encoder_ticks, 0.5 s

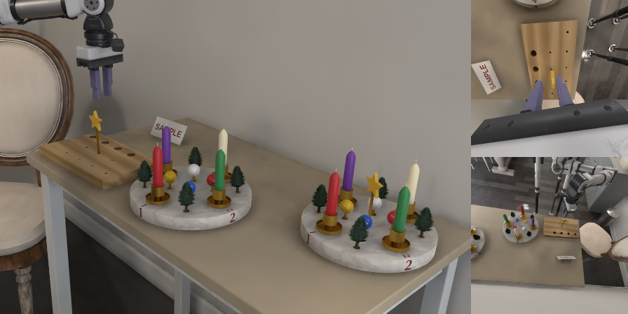R joints -62 99 74 120 74 98 26, 641 0 198, 1 -1 -100, -100 -5 -1, 26. Torso joints 611. Base. Camera -251 -1058 575, 76 54 -37, 59 -80 5
1347,3173,2892,3415,2895,3164,2345,26,611,0,0,2048

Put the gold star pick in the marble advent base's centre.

1300,3172,2935,3431,2919,3127,2501,26,611,0,0,2048
